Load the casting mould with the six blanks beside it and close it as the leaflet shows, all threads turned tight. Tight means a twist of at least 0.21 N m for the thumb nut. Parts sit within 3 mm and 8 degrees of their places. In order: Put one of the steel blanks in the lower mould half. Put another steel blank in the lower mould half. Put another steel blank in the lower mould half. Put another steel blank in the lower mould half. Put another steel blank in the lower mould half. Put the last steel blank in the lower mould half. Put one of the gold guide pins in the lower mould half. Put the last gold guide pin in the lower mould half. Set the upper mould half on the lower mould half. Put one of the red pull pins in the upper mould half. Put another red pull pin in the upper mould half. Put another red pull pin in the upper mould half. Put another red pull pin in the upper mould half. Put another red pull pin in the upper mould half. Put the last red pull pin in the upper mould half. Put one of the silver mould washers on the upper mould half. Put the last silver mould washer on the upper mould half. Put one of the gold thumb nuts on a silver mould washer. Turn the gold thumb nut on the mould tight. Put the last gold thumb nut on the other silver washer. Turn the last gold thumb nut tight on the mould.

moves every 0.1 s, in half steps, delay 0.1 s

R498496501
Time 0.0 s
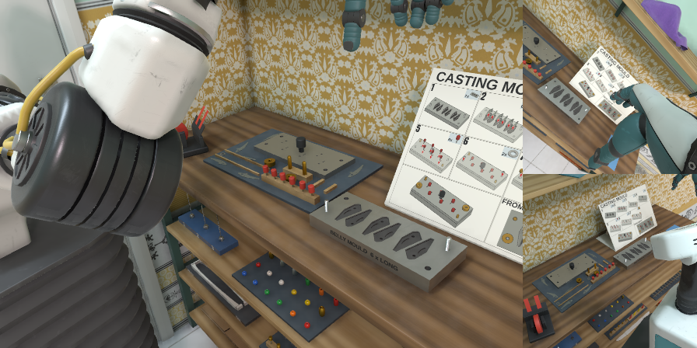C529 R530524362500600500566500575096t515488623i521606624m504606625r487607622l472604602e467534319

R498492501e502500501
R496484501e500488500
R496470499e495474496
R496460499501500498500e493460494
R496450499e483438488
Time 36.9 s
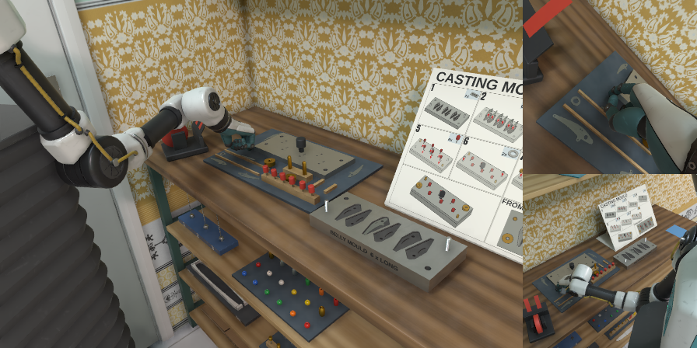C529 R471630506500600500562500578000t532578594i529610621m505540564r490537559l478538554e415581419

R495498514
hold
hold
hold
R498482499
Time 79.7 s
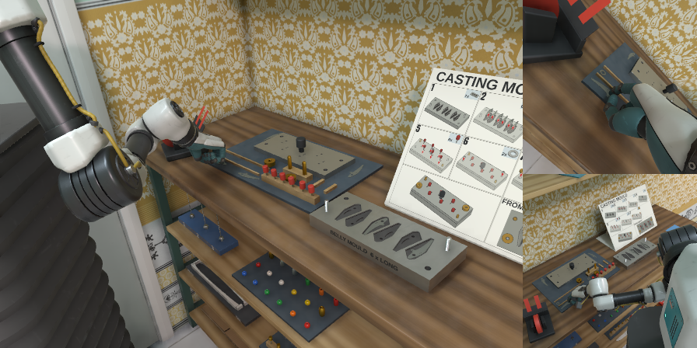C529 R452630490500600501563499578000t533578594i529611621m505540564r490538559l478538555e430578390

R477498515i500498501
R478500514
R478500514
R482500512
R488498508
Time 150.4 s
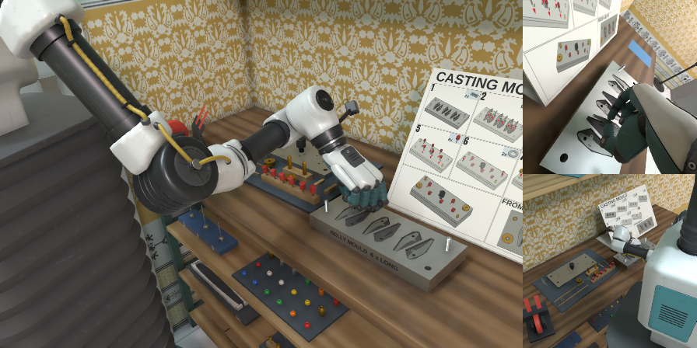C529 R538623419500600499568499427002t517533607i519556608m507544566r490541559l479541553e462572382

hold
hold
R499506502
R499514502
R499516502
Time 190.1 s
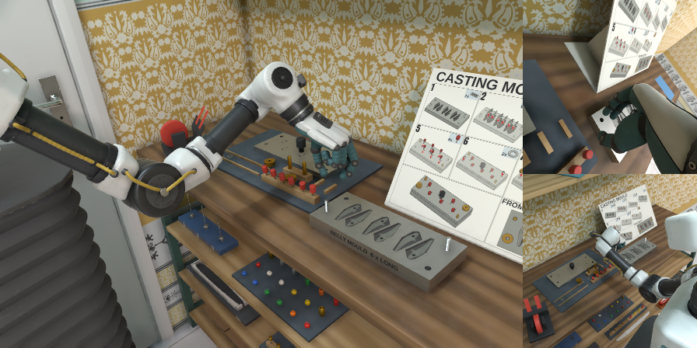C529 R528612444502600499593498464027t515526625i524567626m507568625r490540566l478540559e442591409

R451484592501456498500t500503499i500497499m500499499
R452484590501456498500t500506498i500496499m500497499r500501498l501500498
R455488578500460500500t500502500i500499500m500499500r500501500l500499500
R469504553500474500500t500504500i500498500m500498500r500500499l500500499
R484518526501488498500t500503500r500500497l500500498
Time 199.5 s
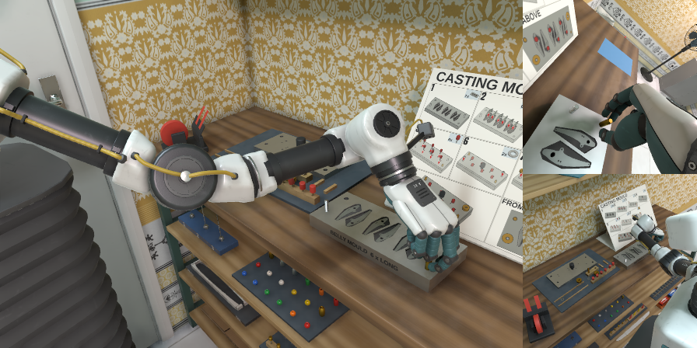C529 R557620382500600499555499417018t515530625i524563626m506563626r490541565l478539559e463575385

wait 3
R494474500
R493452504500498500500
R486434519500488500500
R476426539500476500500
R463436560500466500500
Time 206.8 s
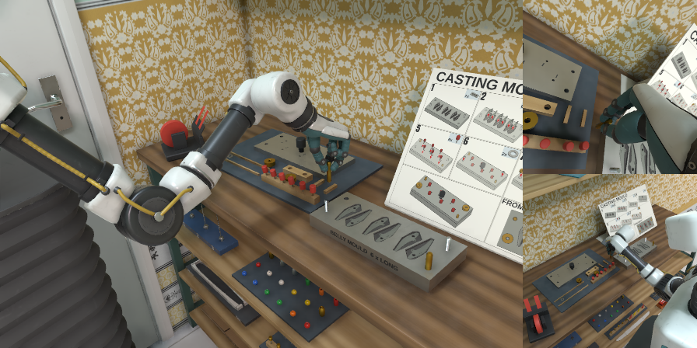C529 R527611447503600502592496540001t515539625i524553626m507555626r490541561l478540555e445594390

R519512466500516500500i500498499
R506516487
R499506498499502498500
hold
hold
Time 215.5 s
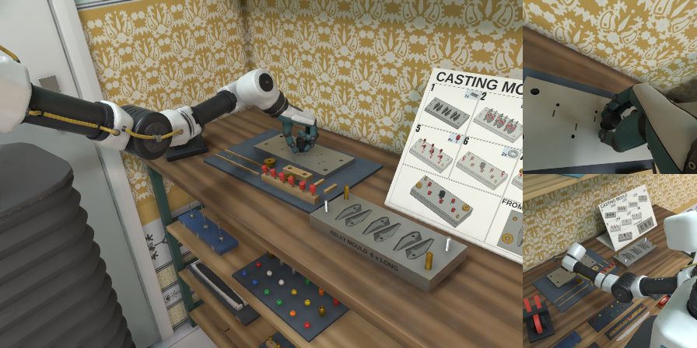C529 R515625504502600501595497532014t515530624i524560626m506558626r490540566l479539560e433577439

Rt503529489i497484494m499487493
Rr500500497l501500497
Ri496484494r500500497
Rl501501498
Rm499490495r500500497l500500498
hold
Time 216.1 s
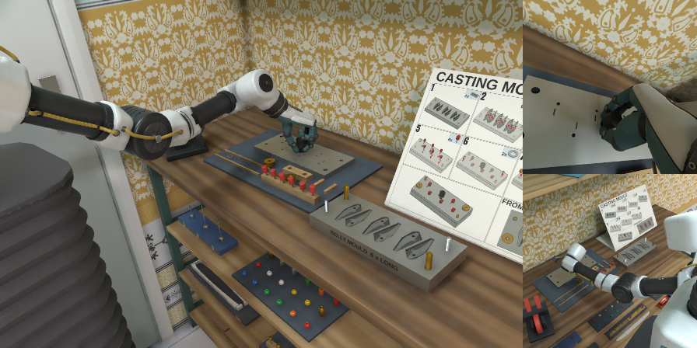C529 R514625503502600501595498532008t516534624i524558625m506555624r491540561l480539555e432577439

Rr499500498l501499500
Rt502520492i498488495m501492496
hold
Rm500493496
Rm499495498
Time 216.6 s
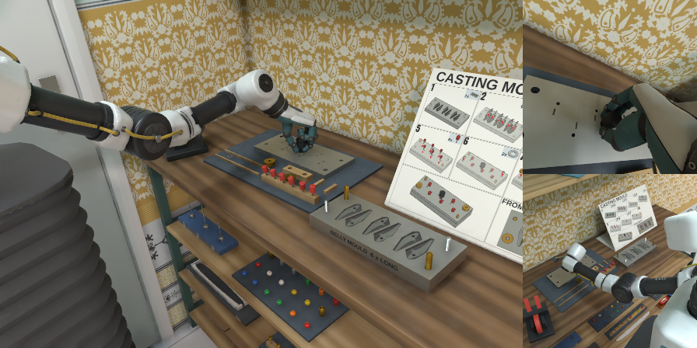C529 R514625503502600501595498532007t516534623i525559625m506553624r490540559l480539554e432577439

Rt500520493m499496498
hold
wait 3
R499478502
R499466502
R499456502
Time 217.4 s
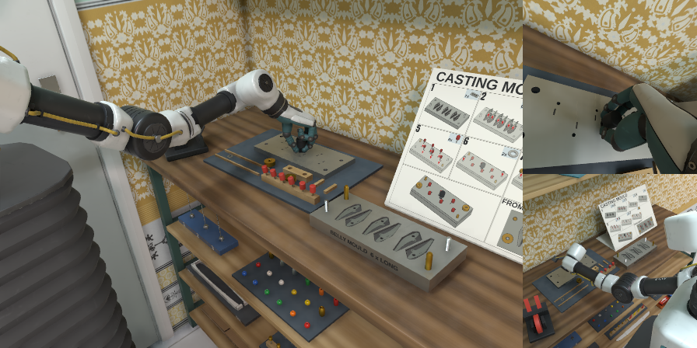C529 R514625503502600501595498532007t516534623i525559625m505553624r490540559l480539554e432577439

R498456501
R496462499
R496474499
hold
hold
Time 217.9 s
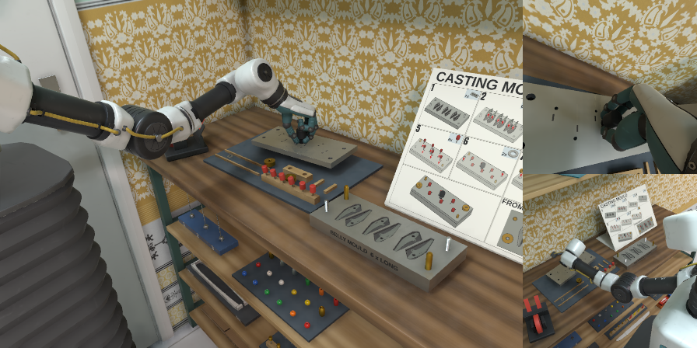C529 R515618504502600501595497532007t514535623i526559625m505555625r490540559l480539554e432577439

R498468493
R499448483
R500440458501502498500
R500450433500504500500
R504460413
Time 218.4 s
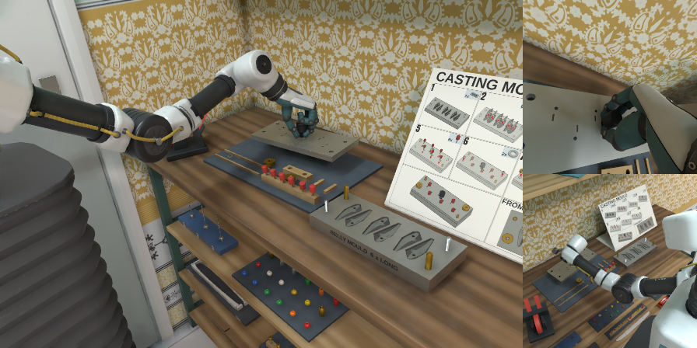C529 R515612499503600501595497531008t514535623i526559625m505555625r490540559l480539554e432579437

R506468404500504500500
R506478397500504500500
R509482396
R511484395500504500500
R515484398
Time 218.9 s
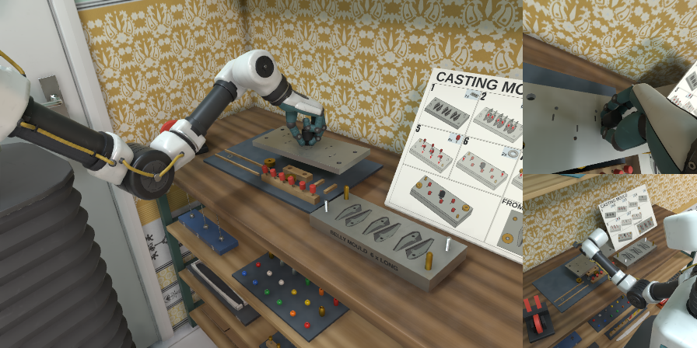C529 R517607477502600502596497529008t514535623i526559625m505555625r490540559l480539554e434591420

R519482397500504500500
R523482398500504500500
R529482400501504498500
R534484404502504501500
R543484407502504501500
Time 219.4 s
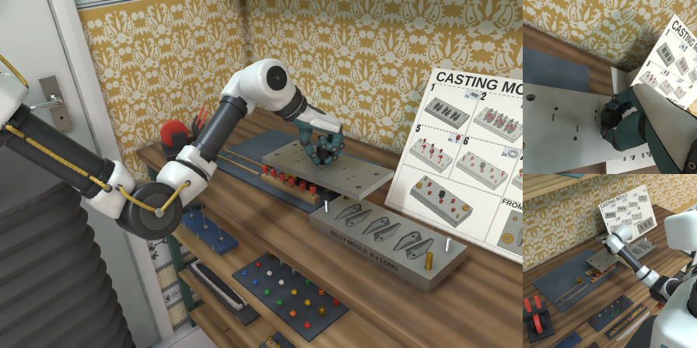C529 R524606446502600502597497525008t514535623i526559625m505555625r490540559l480539554e443595394

R548484410500504500500
R553482409501504498500
R552482411501504498500
R549482415500504500500
R544486426500504500500
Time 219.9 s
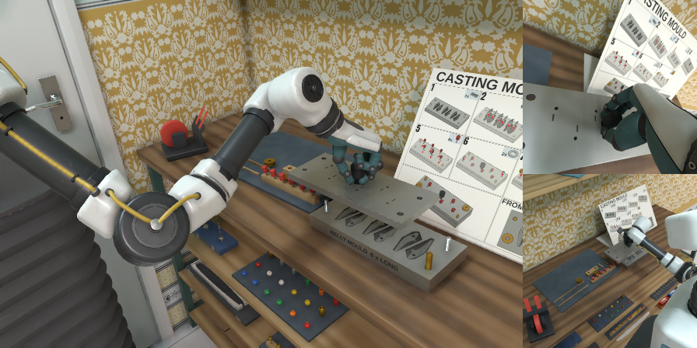C529 R538605421502600503598498521008t514535623i526559625m505555625r490540559l480539554e453584366

R530498449
R512510474
R500506494
hold
hold
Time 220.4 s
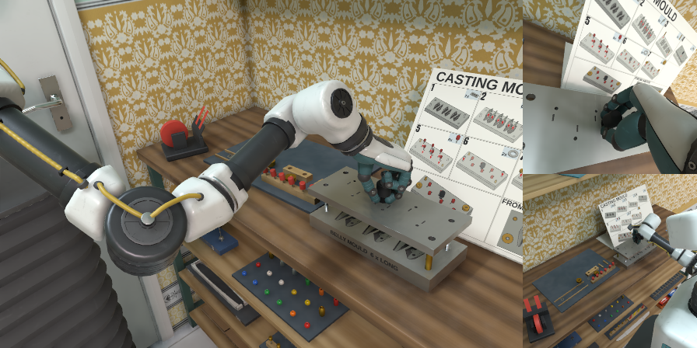C529 R545607409501600503598498520008t514535623i526559625m505555625r490540559l480539554e455578357

hold
hold
hold
R496502499501502498500
R496512499
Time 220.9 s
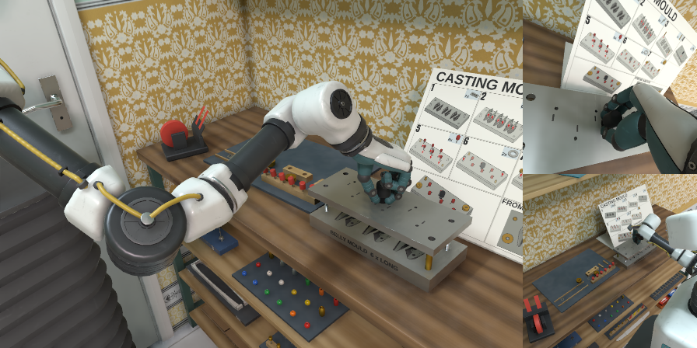C529 R545608409502600503598498520008t514535623i526559625m505555625r490540559l480539554e455578357

R496508499
hold
hold
hold
hold
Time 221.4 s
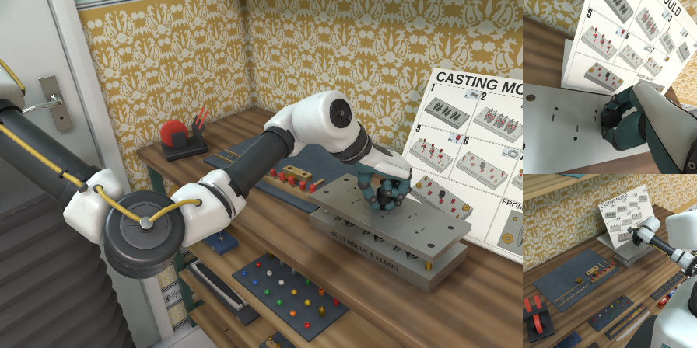C529 R545611409502600503598497519008t514535623i526559625m505555625r490540559l480539554e454579357

hold
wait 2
R496490501
R496494501
R496498499
R496500499
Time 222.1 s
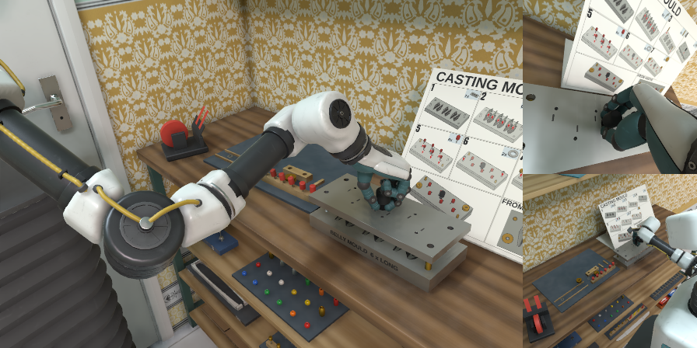C529 R545611409502600503598497519008t514535623i526559625m505555625r490540559l480539554e454579357

R496500501
R496500501
R496498499
R496498499
R496498501
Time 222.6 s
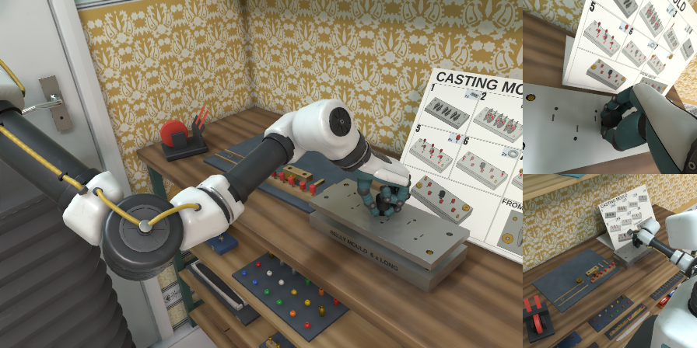C529 R545615409502600503598498519008t514535623i526559625m505555625r490540559l480539554e453581358

R496500501
R498498499
R498500499
R496498499
R496500501
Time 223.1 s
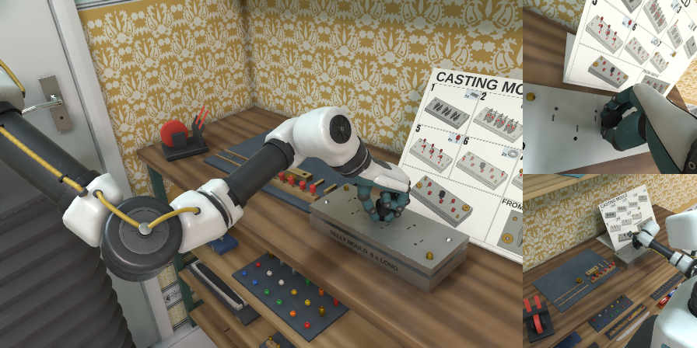C529 R545618409502600503598497519008t514535623i526559625m505555625r490540559l480539554e452582359

R496498501
R496498501
R496496499
hold
R498490499
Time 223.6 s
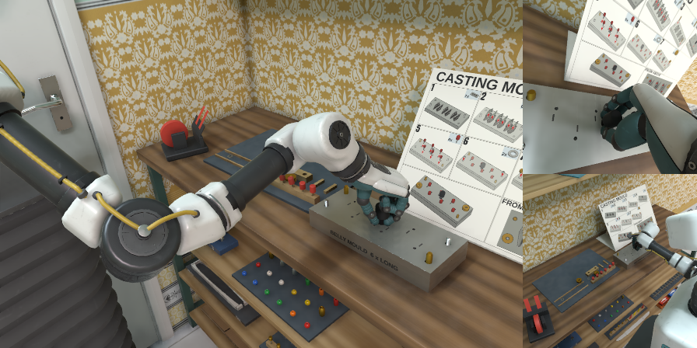C529 R545619409502600503598497519007t514535623i526559625m505555625r490540559l480539554e452583359

hold
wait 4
Rt502518494l500499500
R496496499t501509497i498494498m500497498
Rt500499500i500501500m500501500l500501500
Rt500497500i500502500m500502500l500501500
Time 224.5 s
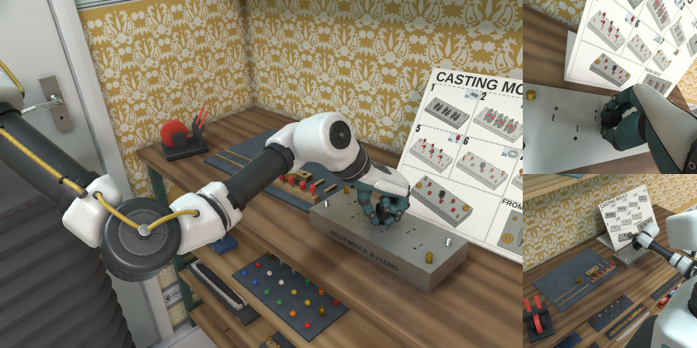C529 R545619409502600503598497519008t514535623i526560625m505556625r490540559l479538554e452583359

Rt500495500i500504500m500504500
Rt500488501i500511500m500514500r500500502l501500502
Rt501485501i499514499m501516500r500500504l500500503
Rt501491501i498509500m501511500r500500504l500500503
Rt501495500i498502500r500500504l500500503
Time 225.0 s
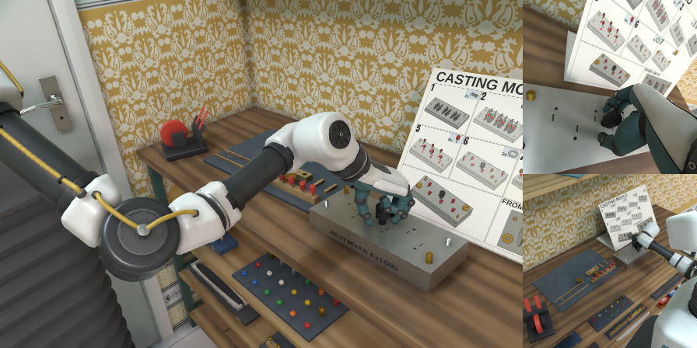C529 R545619409502600503598497519036t515522624i525573625m506571625r490540562l478539556e452583359

Rr500500502
Rt500498500r500500502l501500502
Rt500498501r500500502
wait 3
R498484501
R498468501
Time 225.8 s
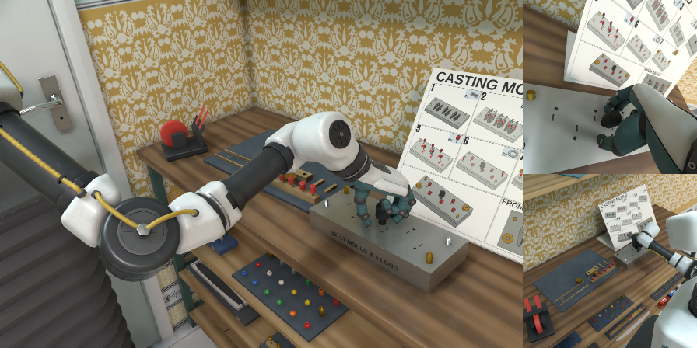C529 R545619409502600503598497519038t515520624i524573625m506573625r490540566l479539560e452583359

R498450501t500500499
R496444501t500501500
R496450499
R498464499t500501500
R498480501
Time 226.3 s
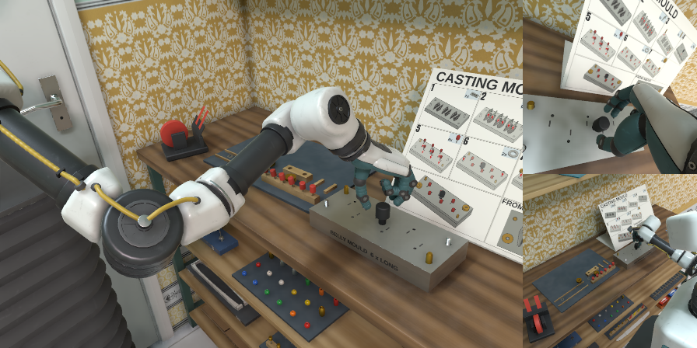C529 R544609409502600503598497519039t515520625i524573625m506573625r490540566l479539560e455578356

R498492501
hold
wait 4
R499498502
hold
hold
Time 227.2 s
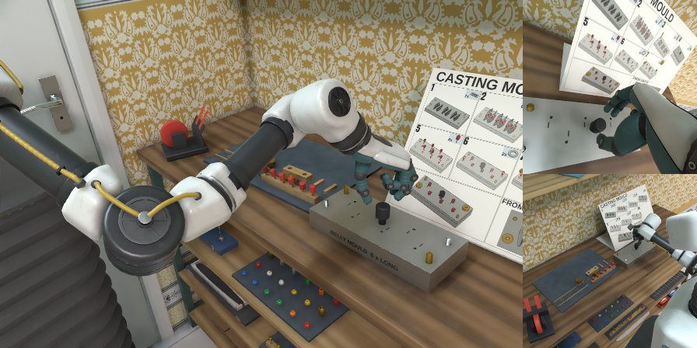C529 R545607409502600503598497519038t515520624i524573625m506573625r490540566l479539560e455577356

R496496499
R495494503t500505500i500495500m500496500
R485490514499500498500
R472488531499498498500i500495500m500495500
R456492554499494498500t500504500i500496500m500495500
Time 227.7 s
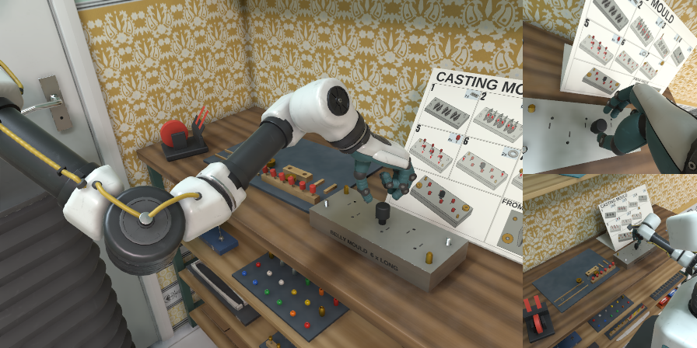C529 R544606410502600503598497519033t515523624i524571625m506571625r490540566l479539560e455578357

R445494571499492496500i500498500m500499500
R436496579497492495500t501512497i499494498m500495498r500501498l500501498
R434496580497492495500t500504499i500497499m500498499r500501500l500501500
R433496582497492495500t501510498i499494499m500494499r500500498l500500498
R436498579497492497500t499499501i500502501m500501501r500500501l500500501
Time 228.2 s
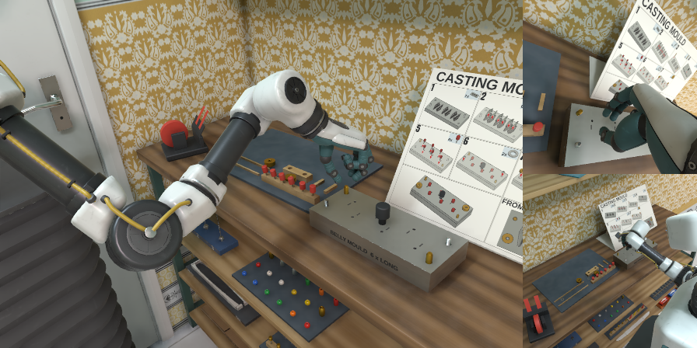C529 R529605429507600502596493525015t516533623i523563624m506564624r490541565l479539559e448591372

R439508576499492498500t500506499i500498500m500498500r500500498l500500499
R447518563499494498500t499493502i501504501m500503501r500500501l500500501
R468526536499496498500
R487530515r500500502
R498520501t500497500
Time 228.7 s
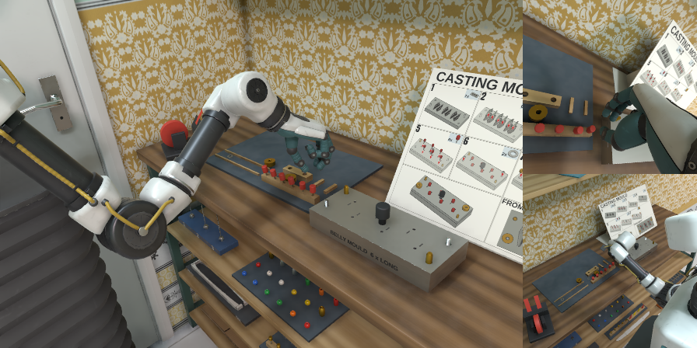C529 R516609446509600500595491531018t515531624i524564625m506565625r490540565l478539559e435600392

R498504499
hold
hold
hold
hold
R501516498501500504500
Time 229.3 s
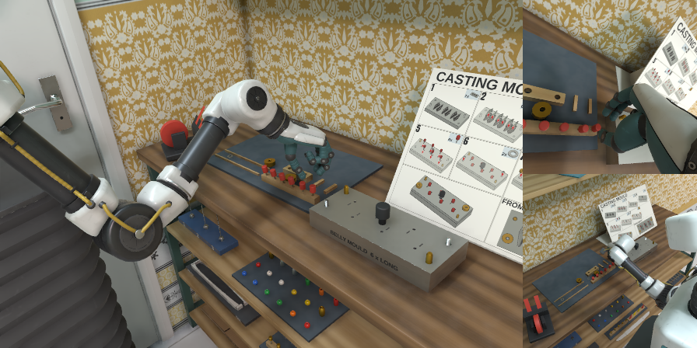C529 R516612447509600500594491532022t515528624i524565625m506565625r490540566l478539559e434601392

R503536497503500511500
R502542499
R500536500
R496520501500500500500
hold
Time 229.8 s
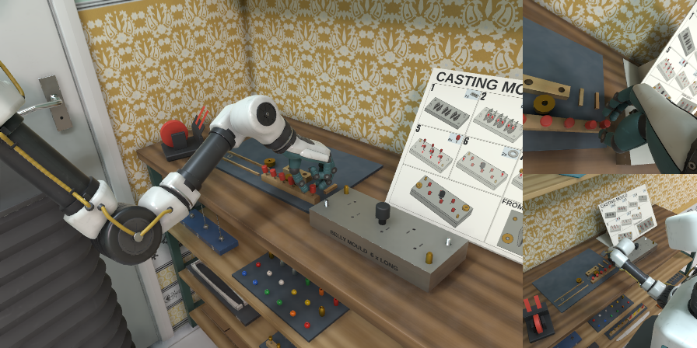C529 R516622447504600501595496531022t515528624i524565625m506565625r490540566l478539559e433601390

hold
hold
Rt500505500i500495500m500496500
hold
R498496499i500495500m500496500
Rt500504500i500495500m500496500
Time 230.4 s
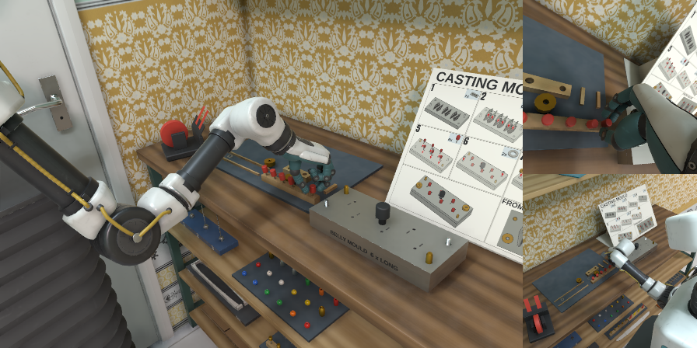C529 R516622447504600501595496531014t515533624i524561625m506562625r490540566l478539559e433601390

Rt500504500i500495500m500496500
Rt500504500i500494500m500495500
Rt500499500i500498500m500495500
Rt500504499i499498499m500499499r500500499
Rt501507498r500500497l501500498
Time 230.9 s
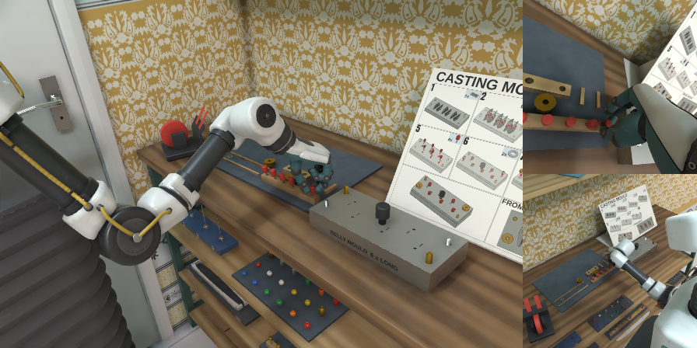C529 R516622447504600501595496531008t515533625i524556626m506557626r490540566l478539559e433601390

Rt500506498
Rr500500497l501500497
Rt500503499m500498499r500500497
Rr500501498l500501498
hold
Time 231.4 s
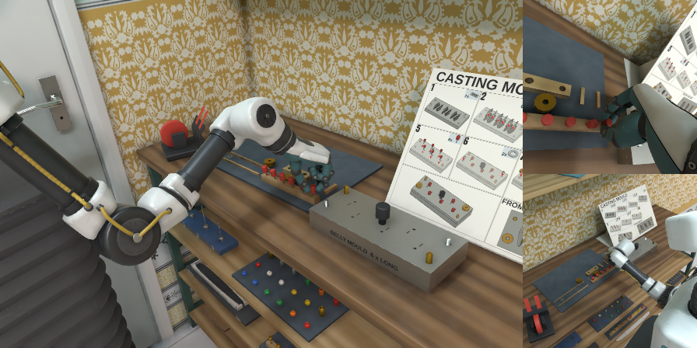C529 R516622447504600501595496531007t515536624i524557626m506559625r490540562l479539556e433601390

hold
R498478499
R498456499
R499432496500502500500
R501422484500506500500
